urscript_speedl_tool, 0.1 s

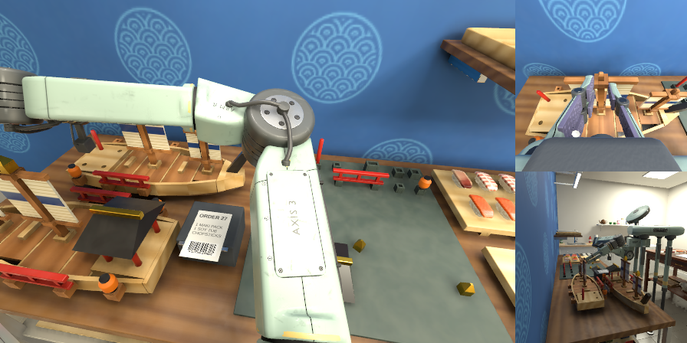R -298 259 523, 14 50 85, 99 0 -16, 23. Base. Head 29 40. Camera 498, 0 65 76, 100 0 0

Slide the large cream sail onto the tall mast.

speedl(in_tool([-0.008, 0.000, 0.005, 0.00, 0.00, 0.00]), a=5)
rq_move(229)
set_base([0.000, 0.000, 0.00])
set_head([0.00, 0.00])
